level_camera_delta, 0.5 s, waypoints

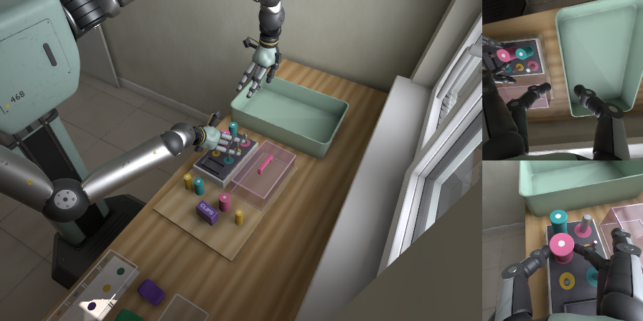R -33 811 786, 49 63 61, 79 -1 -62, 33, tips 0 -27 145, 23 81 144, 0 24 146, -23 87 141. L 105 662 912, -1 100 0, 69 0 72, 37, tips 0 28 145, 23 -103 129, 0 -27 147, -23 -103 129. Base. Camera 923, 3 77 64, 100 -4 0

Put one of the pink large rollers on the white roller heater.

R498477499501500500517t500490500i500510494m500510500r500506496 L501501500500500500516t500508500i500500500m500492500r500500500 B500500500
